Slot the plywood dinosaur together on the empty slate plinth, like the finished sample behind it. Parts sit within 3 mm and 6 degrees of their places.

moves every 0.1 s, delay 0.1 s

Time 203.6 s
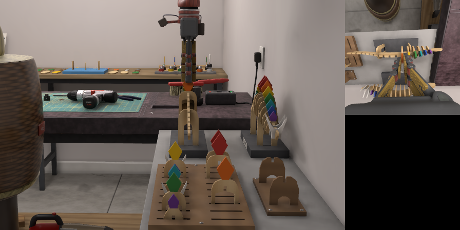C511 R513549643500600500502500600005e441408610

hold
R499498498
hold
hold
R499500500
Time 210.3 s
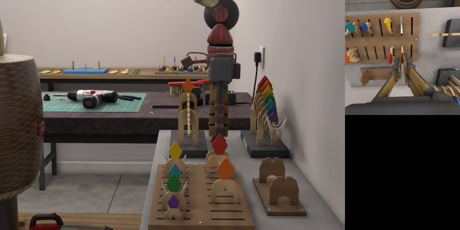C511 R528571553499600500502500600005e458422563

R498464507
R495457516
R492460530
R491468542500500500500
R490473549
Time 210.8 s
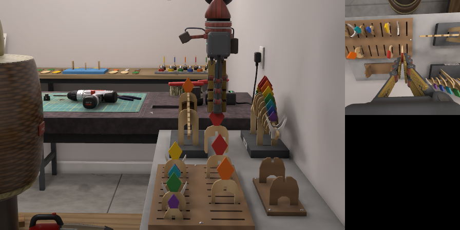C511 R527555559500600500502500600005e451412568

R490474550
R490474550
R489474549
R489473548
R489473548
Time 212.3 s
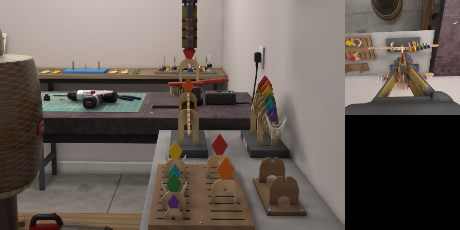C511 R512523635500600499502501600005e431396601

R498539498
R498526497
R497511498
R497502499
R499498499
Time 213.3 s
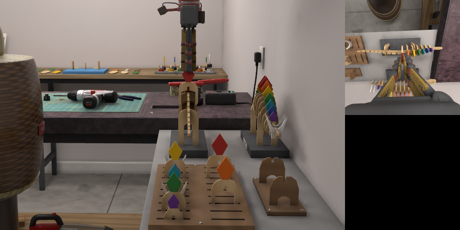C511 R512540637500600500502500600005e437403605

hold
hold
hold
R499501499
R499503499500500501500
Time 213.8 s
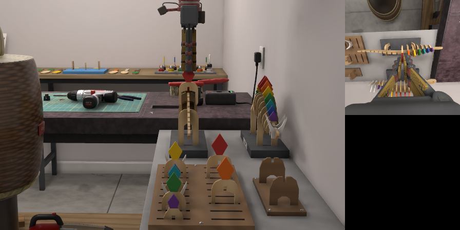C511 R512540637500600500502500600005e437403605

R499505498
R499505498
R499506499
R499506499
R499506499
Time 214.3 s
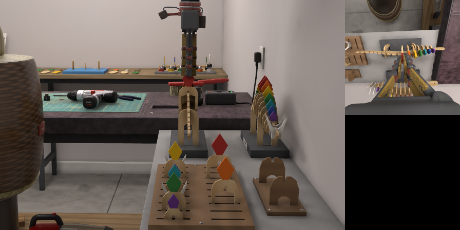C511 R512544637499600500502500600005e439405605

R499505499
R498503499
hold
hold
hold
hold
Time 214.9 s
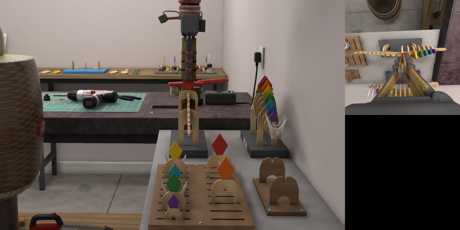C511 R512546637499600500502500600005e440406606

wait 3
R498501499
R498503499500500500510
R498502499500500500507
hold
R499498499
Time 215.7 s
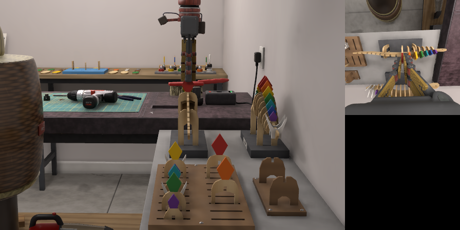C511 R512547637499600500502500600005e441407606

hold
hold
hold
hold
hold
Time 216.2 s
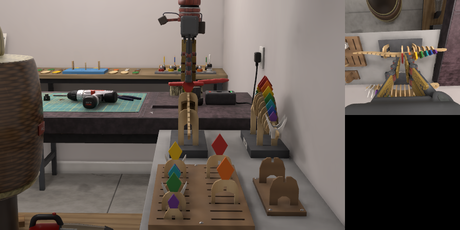C511 R512547637499600500502500600013e441407606

hold
hold
R499489499
R499479497
R498470489
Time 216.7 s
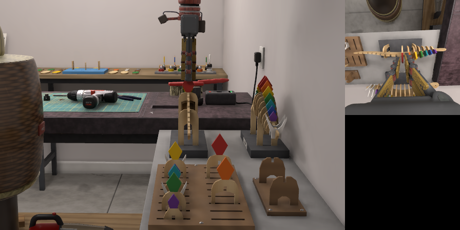C511 R512545637499600500502500600013e440407606

R495471478500500500505
R494486465
R494507455
R493521450
R494523451
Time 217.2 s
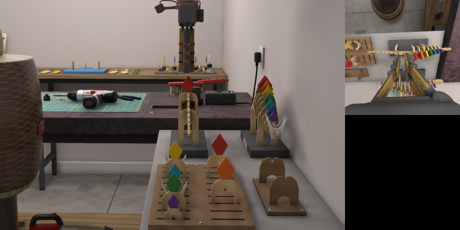C511 R510540621499600500502500600013e436400598

R493522451
R492521451
R492520451
R492521451499501499500
R493522451
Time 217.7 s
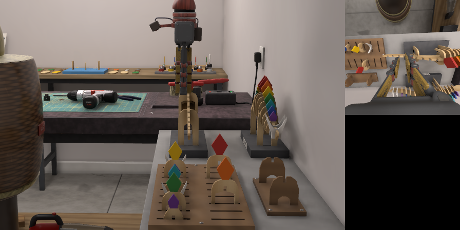C511 R507553594499600501502499600018e440403585

R494521451
R493522451
R493522451
R492522451
R493521452
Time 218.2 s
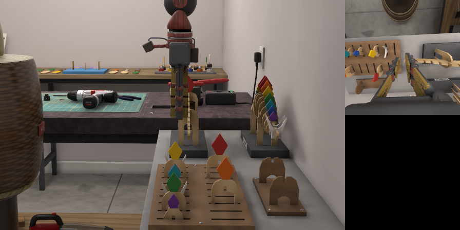C511 R504564571499600501503499600018e444408575

R493523456
R495525463
R497524477
R498519490
R499510498
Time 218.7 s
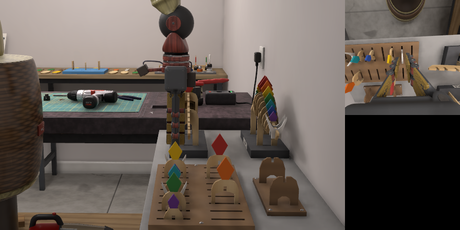C511 R502577553499600501503499600018e449416563

hold
R499498501
Re509501498
hold
hold
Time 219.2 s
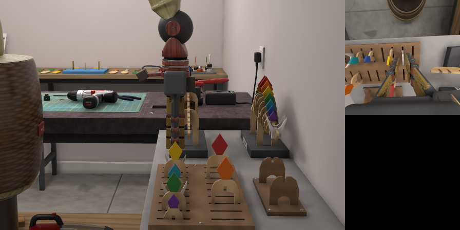C511 R501579553499600500503500600018e451418562

R499504500
R499510500
R499517500
R500520500
R499519500
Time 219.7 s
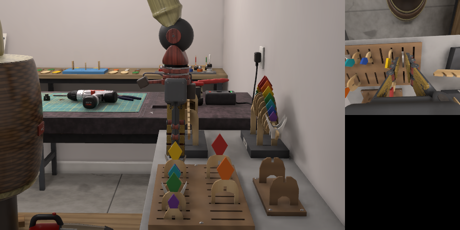C511 R502584553499600500503500600018e453421562

R498516500
R499509500
hold
hold
R499497500501499499482
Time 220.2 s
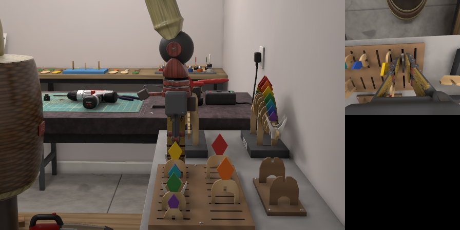C511 R502591553499600500503500600018e457427561

R499498500
R499499500500500500500
R499499500
hold
hold
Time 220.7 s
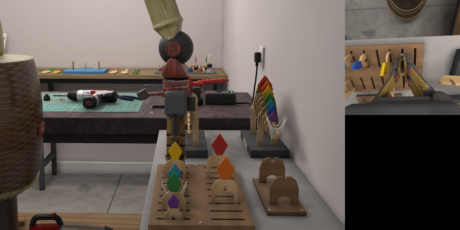C511 R502591553499600500502500600006e457427561

hold
hold
R499497500
R499489500
R499478500
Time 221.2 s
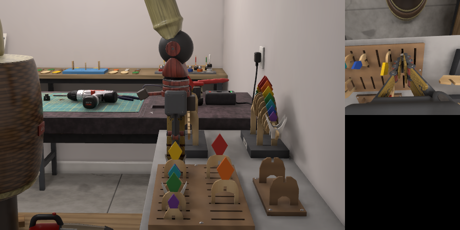C511 R502589553500600500502500600005e456426561

R500464503
R501454508
R504451518
R507454527
R512461537
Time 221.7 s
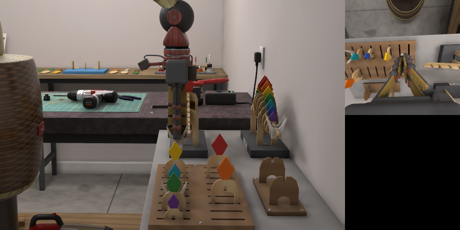C511 R504568560500600500502500600005e446411567

R514470544
R514483546
R513494543
R508507528
R503513512
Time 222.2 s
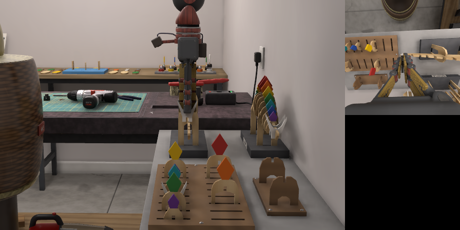C511 R511561581499600499502501600005e446409579

R499512501
hold
hold
hold
hold
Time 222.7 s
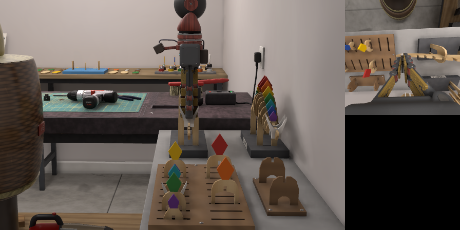C511 R511565581500600500502500600005e448411579

hold
hold
R499499499
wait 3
R499499499
R499500499499500500500
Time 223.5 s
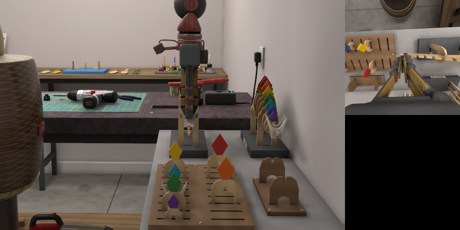C511 R511565581500600500502500600005e448411579

R499500499498500500500
R499500500498500500500
R499500500498500500500
R499501499
R499503499
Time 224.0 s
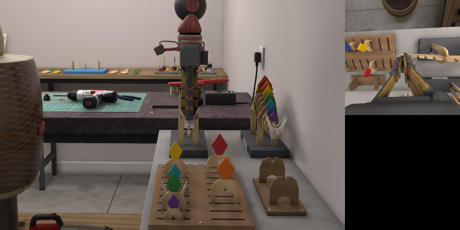C511 R511566582499600497502503600005e449412581

R499505499
R498506499
R499506499
R499506499
R499506499
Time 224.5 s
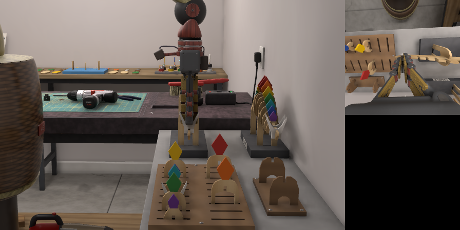C511 R511570582499600497502503600005e451414581

hold
hold
R499498499
hold
hold
R499501499
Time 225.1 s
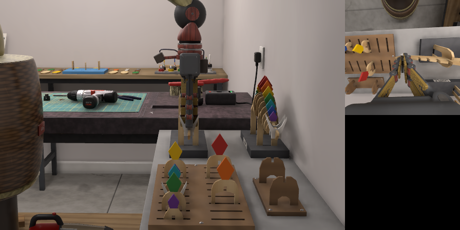C511 R511571582499600497502503600005e451415581

R499504498500500500510
R499503498500500500507
R499500499
hold
hold
